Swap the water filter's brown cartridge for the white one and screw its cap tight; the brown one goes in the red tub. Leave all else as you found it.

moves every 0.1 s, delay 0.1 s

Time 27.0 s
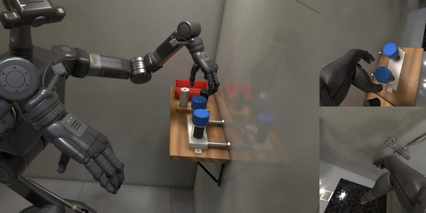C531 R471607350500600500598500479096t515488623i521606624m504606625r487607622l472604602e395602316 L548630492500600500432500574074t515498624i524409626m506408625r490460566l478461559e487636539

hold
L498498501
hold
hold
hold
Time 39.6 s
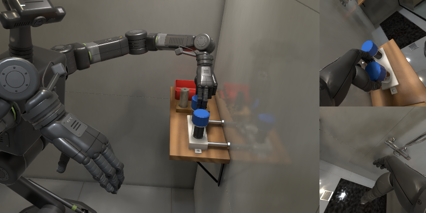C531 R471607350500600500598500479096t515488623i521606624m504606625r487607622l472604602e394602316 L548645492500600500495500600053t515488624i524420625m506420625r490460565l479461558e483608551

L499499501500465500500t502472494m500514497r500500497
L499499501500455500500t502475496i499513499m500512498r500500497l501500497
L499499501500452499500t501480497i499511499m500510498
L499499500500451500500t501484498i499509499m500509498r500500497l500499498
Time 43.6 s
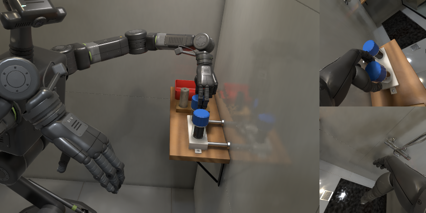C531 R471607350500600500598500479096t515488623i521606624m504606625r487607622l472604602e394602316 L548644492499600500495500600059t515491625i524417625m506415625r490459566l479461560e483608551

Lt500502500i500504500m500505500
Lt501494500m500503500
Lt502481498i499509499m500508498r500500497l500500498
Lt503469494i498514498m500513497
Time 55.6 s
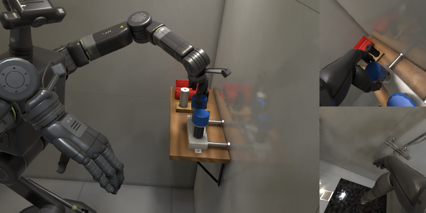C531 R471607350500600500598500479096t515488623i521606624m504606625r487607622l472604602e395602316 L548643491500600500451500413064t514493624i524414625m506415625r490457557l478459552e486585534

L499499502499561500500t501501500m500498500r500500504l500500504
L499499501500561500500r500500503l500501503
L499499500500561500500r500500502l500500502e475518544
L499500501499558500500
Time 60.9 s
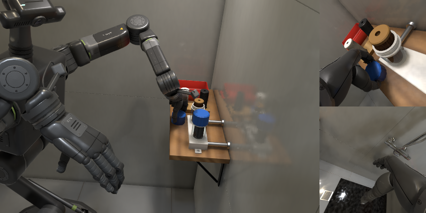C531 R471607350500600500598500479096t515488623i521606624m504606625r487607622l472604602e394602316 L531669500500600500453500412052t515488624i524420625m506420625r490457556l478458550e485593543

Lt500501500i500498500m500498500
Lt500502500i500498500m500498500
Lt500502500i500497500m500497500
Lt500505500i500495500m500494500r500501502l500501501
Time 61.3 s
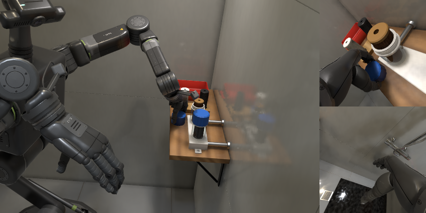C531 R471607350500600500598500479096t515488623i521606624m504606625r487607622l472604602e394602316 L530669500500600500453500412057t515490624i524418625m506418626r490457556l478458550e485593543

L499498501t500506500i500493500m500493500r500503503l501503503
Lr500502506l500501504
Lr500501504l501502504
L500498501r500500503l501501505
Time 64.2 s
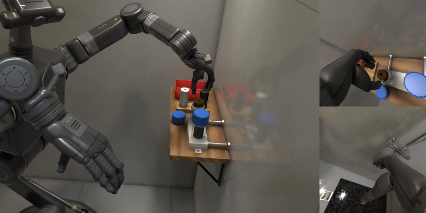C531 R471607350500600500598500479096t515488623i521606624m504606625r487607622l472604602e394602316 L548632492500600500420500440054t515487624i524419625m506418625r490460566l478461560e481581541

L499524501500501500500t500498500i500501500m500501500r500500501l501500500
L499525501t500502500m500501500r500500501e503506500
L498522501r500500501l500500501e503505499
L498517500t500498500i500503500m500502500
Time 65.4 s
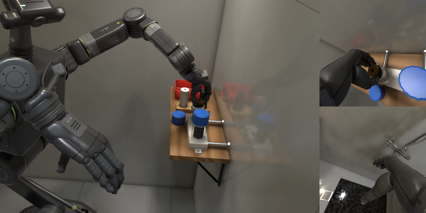C531 R471607350500600500598500479096t515488623i521606624m504606625r487607622l472604602e395602316 L548645492500600500419500441030t515474624i523429625m506429624r490460563l479461557e483585542

L499477501i499516496r500500497l500500498
L499463501t502474491i499515496m500512496r500500497l500500498
L499455501t502476492i498513497m500511496l500500498
L499453503t501478493i498512497m500510497r500499497l500499498e492482497
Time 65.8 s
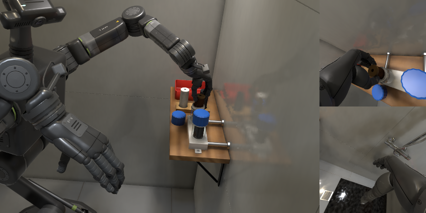C531 R471607350500600500598500479096t515488623i521606624m504606625r487607622l472604602e395602316 L548636492500600500420500441030t515475624i524430625m506430625r490460559l479460554e481581542

L499454507t501479494m500509497l500499498e491482498
L499463520t501480494i499511497l500499498e488488508
L498479538r499499499e485499522
L498493554t501481494l500499499e481508533
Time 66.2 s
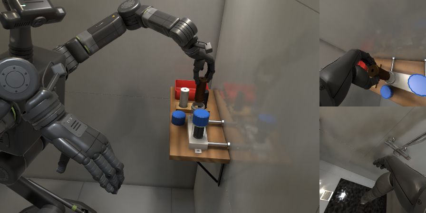C531 R471607350500600500598500479096t515488623i521606624m504606625r487607622l472604602e394602316 L548620496500600500419500441030t515475624i524429625m506430625r490459557l479459552e476577545

L498500559t501481495r499498499e480513535
L499501560e479514533
L499501559t501478494e479514530
L498501558e479515528
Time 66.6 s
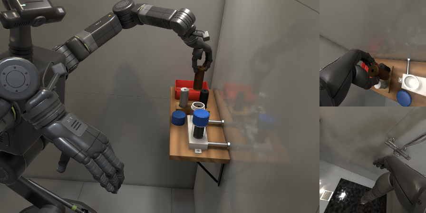C531 R471607351500600500598500479096t515488623i521606624m504606625r487607622l472604602e395602316 L549620519500600500419500441030t515475624i524430625m506430625r490457556l478458551e469582559

L498500557i498511497e480515525
L498501557e481515522
L498502557e482516520
L498511551e484517518
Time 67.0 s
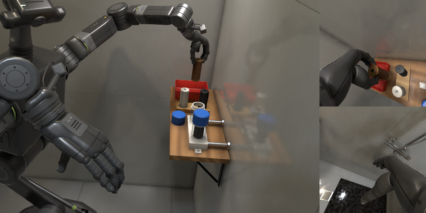C531 R471607350500600500598500479096t515488623i521606624m504606625r487607622l472604602e395602316 L550621541500600500419500441030t515475624i523430625m506430625r490457556l478458551e461588568

L498525537e487518515
L498535522e491516511
L499535510e494515508
L500522502
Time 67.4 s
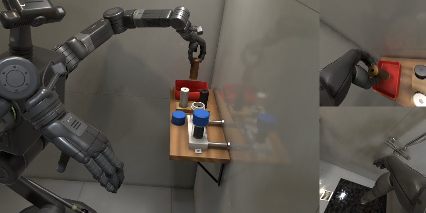C531 R471607351500600500598500479096t515488623i521606624m504606625r487607622l472604602e395602316 L550631555500600500419500441030t515475624i523430625m506430625r490457556l478458551e458595573

L499511499
hold
hold
hold
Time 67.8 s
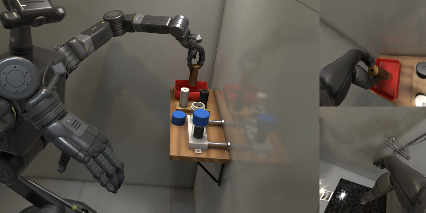C531 R471607351500600500598500479096t515488623i521606624m504606625r487607622l472604602e395602316 L550636555500600500419500441030t515475624i523430625m506430625r490457556l478458551e457596574

hold
hold
L500499499
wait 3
L499509499
L499521499
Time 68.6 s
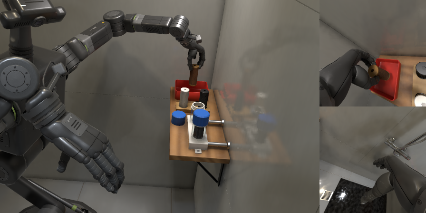C531 R471607351500600500598500479096t515488623i521606624m504606625r487607622l472604602e395602316 L550636555500600500419500441030t515475624i523430625m506430625r490457556l478458551e458596573

L499531500
L499531500
L499525501
L498518500
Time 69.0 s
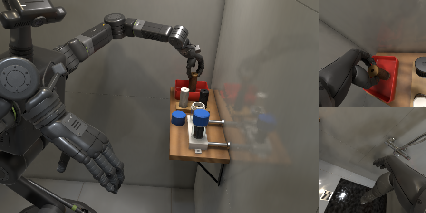C531 R471607351500600500598500479096t515488623i521606624m504606625r487607622l472604602e395602316 L550649555500600500420500441030t515475624i523430625m506430625r490457556l478458551e458600574

L499511500
L499509499t501483495i499509498m501507497
Lt500494499i500503500m500503500
Lt500501500i500499500m500499500
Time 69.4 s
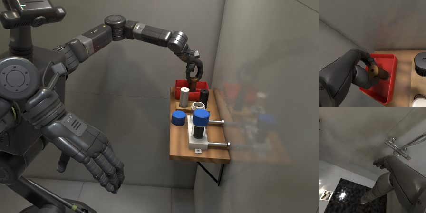C531 R471607350500600500598500479096t515488623i521606624m504606625r487607622l472604602e395602316 L550652555501600500419501441031t515475624i523429625m506430624r490457556l478458551e458601575

Lt500501500i500499500m499499500
Lt500502500i500498500m500498500
Lt500502500i500498500m500498500
Lt500507500i500494500m500494500r500501501l500501501
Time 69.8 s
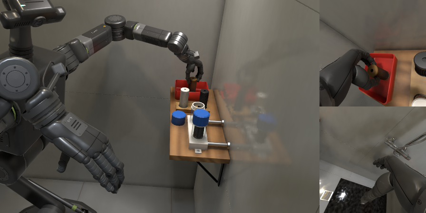C531 R471607351500600500598500479096t515488623i521606624m504606625r487607622l472604602e395602316 L550653555500600500419500441036t515478624i523427625m506427625r490457556l478458551e458601575

Lt500511500i500490500m500490500r501503503l500500503
Li500492500r500502506l500501504
Li500496500m501495500r500501504l501503504
L499490500r500500503l501502505
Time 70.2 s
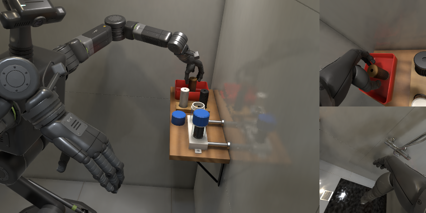C531 R471607351500600500598500479096t515488623i521606624m504606625r487607622l472604602e395602316 L550653555500600500419500441055t515488624i523418625m506418625r490460561l478460555e458601575

L499476500r500500502
L497463494r500500502
L494459485r500500502l500500502
L489469471r500500502
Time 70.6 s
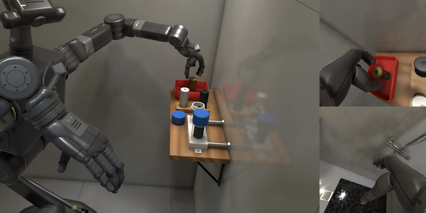C531 R471607351500600500598500479096t515488623i521606624m504606625r487607622l472604602e395602316 L549641553500600500420500441056t515489624i523418625m506418625r490460563l479461559e458599574

L485484458r500500502e505488494
L482497450r500500502e508488492
L481501449
L483501456
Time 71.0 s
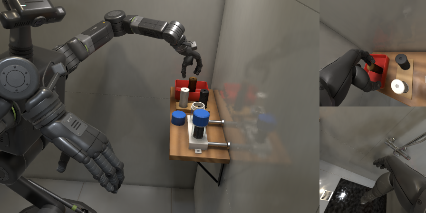C531 R471607350500600500598500479096t515488623i521606624m504606625r487607622l472604602e395602316 L542638535501600500420501441056t515489624i523418625m506418625r490460566l478461560e460594571

L487501466
L492500479
L496500491
hold
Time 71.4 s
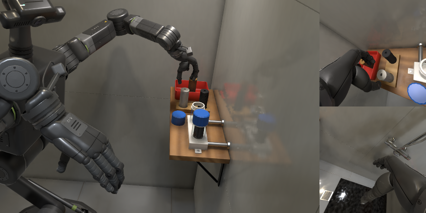C531 R471607350500600500598500479096t515488623i521606624m504606625r487607622l472604602e395602316 L538638526500600500420501441056t515489624i523418625m506418625r490460566l478461560e463593569

hold
hold
L499499500
L499502500t500497500i500503500m500503500
L499513500t501495500i500502500m500502500l501500499
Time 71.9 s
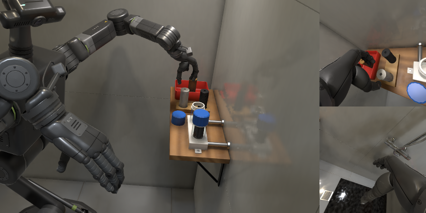C531 R471607350500600500598500479096t515488623i521606624m504606625r487607622l472604602e395602316 L538638526500600500420500441056t515489624i523418625m506418625r490460566l478461560e463593569

L499525500t501486499i500506500m500506500r500499498l501499498
L499531500t500497500i500502500m500501500r500499500l501500500e503508500
L500527500t500491499i500506499m500505499r500500498l500500499e502505500
L499516500t500501500i500502500m500502500r500500501l500500501
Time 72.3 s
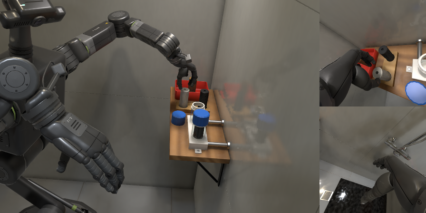C531 R471607350500600500598500479096t515488623i521606624m504606625r487607622l472604602e395602316 L538648525500600500420500441043t515480624i523423625m506422625r490459565l479461559e464596569

L499506500t500498500i500507500m500507500
Lt500498501i500504501m500509501l500500501
Li500504501m500504501r500500501
Li500504500m500504500
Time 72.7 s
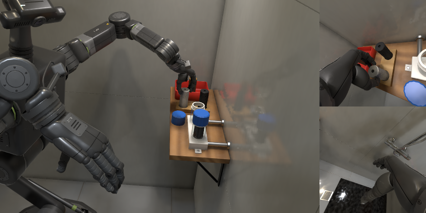C531 R471607350500600500598500479096t515488623i521606624m504606625r487607622l472604602e395602316 L538651525500600500420500441034t515478624i523429626m506429625r490459566l479461559e464596569

Lt500491498i500505499m500504498r500500499l500500499
Lt501480494i499510497m499509496r500500497l500500497
Ll501500497
L499496500i499510497m500509497r500500497
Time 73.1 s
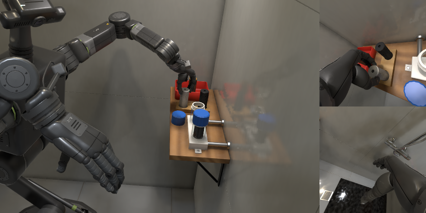C531 R471607350500600500598500479096t515488623i521606624m504606625r487607622l472604602e395602316 L538651525500600500420500441031t515476624i524430625m506430625r490460564l479461557e464596569

L499484500i499510498m500510498r500500497l501499498
L499469500t502481496l500500498
L499454500t502480495m500510497r500500497l500500498
L499447500t501481495r500500497l500500498e498482495
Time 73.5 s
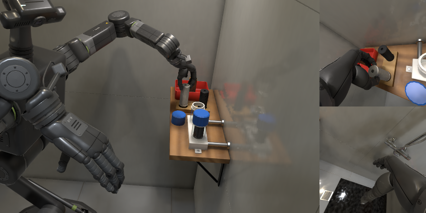C531 R471607350500600500598500479096t515488623i521606624m504606625r487607622l472604602e395602316 L538641525500600500420500441030t515476624i524431625m506431625r490460561l479460555e463594569

L500443498t501482496i499509498m500509497l500499498e499477492
L502447493t501484496i499508498m500508497r500499497l500499498
L507462477t501485496l500499498
L513478462t501485497i499507499m500507498
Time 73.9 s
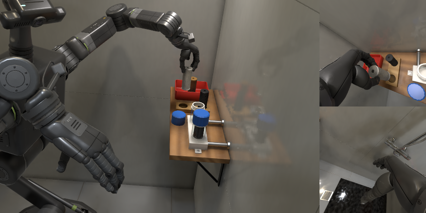C531 R471607351500600500598500479096t515488623i521606624m504606625r487607622l472604602e395602316 L539622522500600500420500441031t515477624i524431625m506431625r490459557l479459552e464585565

L517492451t501486497r499499499l500499499
L518498448l500499499e529483460
L517502449i499507498r499499499
L515502454t501487497m500506498r500498499
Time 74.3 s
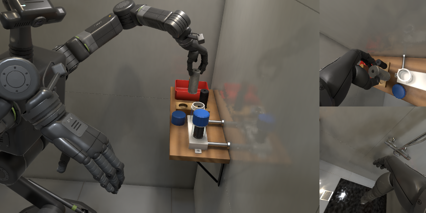C531 R471607350500600500598500479096t515488623i521606624m504606625r487607622l472604602e395602316 L545620502500600500420500441031t515477624i524431626m507431625r490458556l478458551e475579549

L511505466i499506498
L507507479
L503505491
L500502498t501486497i499507499m499507498
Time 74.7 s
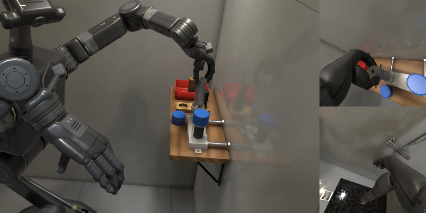C531 R471607350500600500598500479096t515488623i521606624m504606625r487607622l472604602e395602316 L548623491500600500420500441031t516477624i524431625m507431625r490457556l478458551e480579540

Lt501485497
hold
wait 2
Lt500487497
L499499502t500488497i499507498
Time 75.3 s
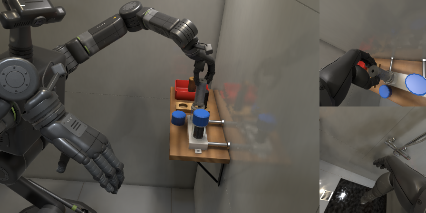C531 R471607350500600500598500479096t515488623i521606624m504606625r487607622l472604602e394602316 L548623491500600500419500441031t516476624i524430626m506431625r490457556l478458551e480579540

Lm500506498
L499499502i499506499
hold
Lt501486497i499506499m500507498
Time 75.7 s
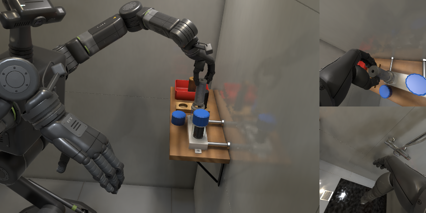C531 R471607350500600500598500479096t515488623i521606624m504606625r487607622l472604602e395602316 L548623492500600500419500441031t515477624i524431626m506431625r490457556l478458551e480579541

Li499507498
L499502501
L499506501
L499511502
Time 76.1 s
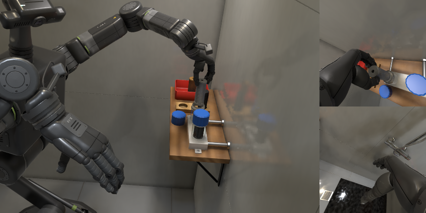C531 R471607350500600500598500479096t515488623i521606624m504606625r487607622l472604602e395602316 L548624492500600500419500441031t515477624i524431625m506431625r490457556l478458551e480579541

L499513502
L499519501e502505501
L499527500e503507501
L499533500
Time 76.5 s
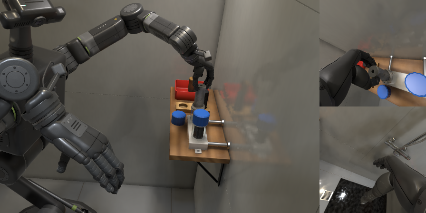C531 R471607350500600500598500479096t515488623i521606624m504606625r487607622l472604602e395602316 L548632492500600500419500441031t515477624i524431625m506431625r490457556l478458551e481581542

L499534501
L499530501
L499523501
L499514500
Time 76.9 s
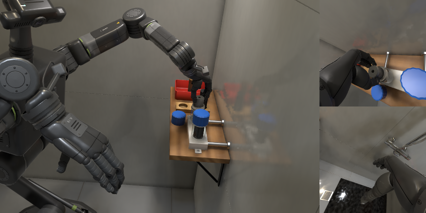C531 R471607350500600500598500479096t515488623i521606624m504606625r487607622l472604602e395602316 L548644492500600500419500441031t515477624i524431625m506431625r490457556l478458551e483587542

hold
hold
Lt501483496i499508498m500508497
Lt501481495i499509498m500509497
Lt501486497i499507499m500507498
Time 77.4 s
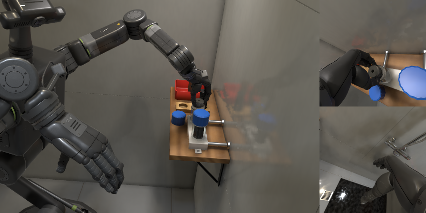C531 R471607350500600500598500479096t515488623i521606624m504606625r487607622l472604602e395602316 L548645492500600500419500441033t515478625i524430626m506430625r490457556l478458551e483587542

Lt500496500i500502500m500502500
L499499502t500501500i500499500m500499500
Lt500501500i500498500m500498500
L499498501t500502500i500498500m500498500
Lt500502500i500497500m500497500
L499493501t500503500
L498480501500499500500t500507500i500492500m500492500r500502503l500501503
L496469503500497500500t500512500i500487500m500487500r500501503e495486498
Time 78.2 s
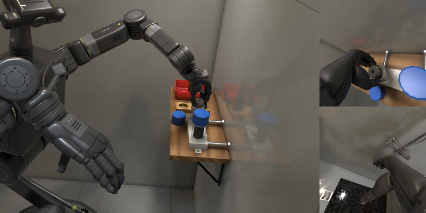C531 R471607350500600500598500479096t515488623i521606624m504606625r487607622l472604602e395602316 L548644492500600500420500441039t515481624i524427626m506427625r490457556l478458551e483586542

L486472506500491500500t500516500i500484500m500484500r500502506l501502506e493485500
L477484510500484500500t500512500m500488500r500501504l500501504e494489501
L471495512500480500500l500500503e495494503
L471500513500479500500t500502500r500500502l500500502
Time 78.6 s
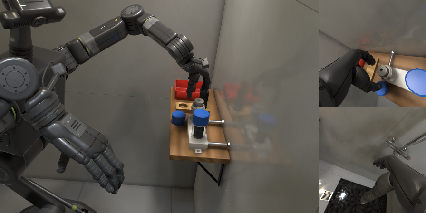C531 R471607350500600500598500479096t515488623i521606624m504606625r487607622l472604602e395602316 L542635494500600500429500429071t515496625i524410626m506410625r490459562l478460556e480582543

L471504513500479500500r500500502
L473512512500481501500r500500502
L482529508500488501500r500500502l501500501
L491544504500495501500e507516501
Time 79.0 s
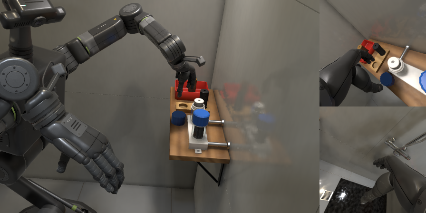C531 R471607350500600500598500479096t515488623i521606624m504606625r487607622l472604602e395602316 L532638499500600500450500413073t515498625i524410626m506409625r490459564l478460558e480583545

L497545502e508515498
L499534501r500501501l500501501
L499517501500500500500
hold
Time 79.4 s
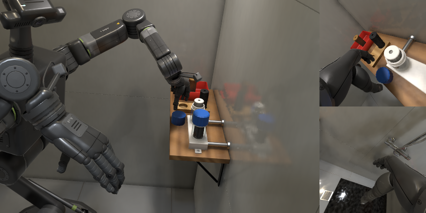C531 R471607350500600500598500479096t515488623i521606624m504606625r487607622l472604602e395602316 L531654500500600500452500412073t515497625i524410626m506409625r490459565l479461559e482588545

L499499501
hold
hold
L500505500t500499500m500501500
L499514500t500492500i499503500m500504500r500500499l501500499
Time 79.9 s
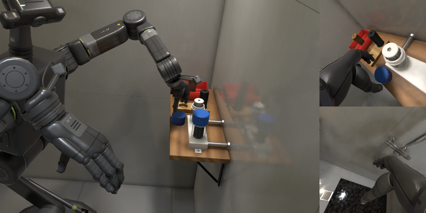C531 R471607350500600500598500479096t515488623i521606624m504606625r487607622l472604602e395602316 L531655500500600500452500412073t515497625i524410626m506409625r490460566l478461560e482589545

L499523501t500498500i500501500m500501500r500500501l501500500
L499527501t500491500i500505500m500505499r500500499l500499499
L499525501t500503500i500499500m500499500r500500501l500500501
L499521500t500501500i500499500m500501500
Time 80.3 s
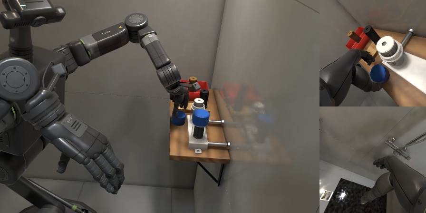C531 R471607350500600500598500479096t515488623i521606624m504606625r487607622l472604602e395602316 L531664500500600500452500412063t515491625i524413626m506413625r490460565l479461559e484593544

L499515500t500498500i500504500m500505501
L499507501t500494500i500510500m500505500
L499502501t500497500m500505500
Lt500497500i500504500m500505500
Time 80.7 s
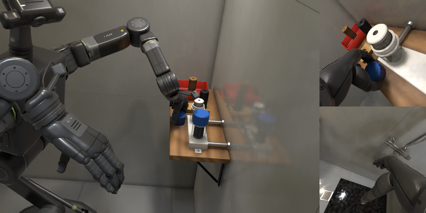C531 R471607350500600500598500479096t515488623i521606624m504606625r487607622l472604602e395602316 L531669500500600500452500412057t515489625i524418626m506417625r490460566l479461560e485595544

Lt500495500i500502500m500503500l500500499
Lt501482498i499508499m500507498r500500497l500500498
Lt502471495i499514498m500512497l501500497
L499496501t502470493i499515497m500514496r500500497
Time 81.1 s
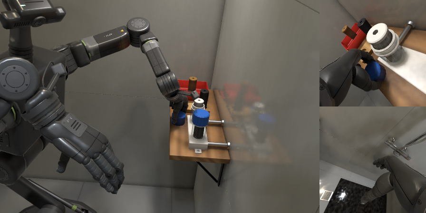C531 R471607350500600500598500479096t515488623i521606624m504606625r487607622l472604602e395602316 L531669500500600500452500412052t515487625i524420626m506420625r490460565l479461559e485596544

L499484501i499517497m500515496r500500497l501499497e498491501
L499469501t502475495i499515498m500513497r500500497e494484501
L499455501t502479496i499513498m500511498r500500497l501500498e491479503
L499448501t502482498i498511499m500509499r500500497l500500498e490479503
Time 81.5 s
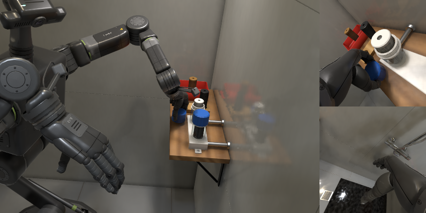C531 R471607350500600500598500479096t515488623i521606624m504606625r487607622l472604602e395602316 L531662500500600500452500412051t515487624i524420625m506420625r490460561l479460555e483590545

L500445501t501485498i499509499m500507499l500500498e490479502
L501446500500499500500t501488499i499507499m500506499r500499497l500500498e491478498
L506447497500496500500t501490499m500505499l500499498e494476491
L512456495500493500500i499506499m500504499e498472479
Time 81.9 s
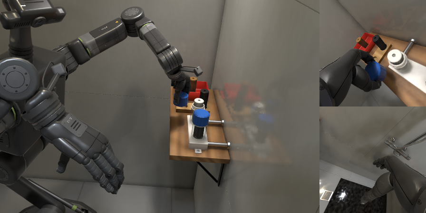C531 R471607350500600500598500479096t515488623i521606624m504606625r487607622l472604602e395602316 L531641500500600500453500412052t515488624i524420625m506421625r491460558l479460553e480582544

L522471490500488500500t501489499i499506500r499499499e508480467
L530488488500484500500t501486499i499507500m500505499l500499499e517493460
L533499487500482500500t501485499i499508500m500507499r499499499
L531503488500484499500t501484498i499509499r500499499l500499499
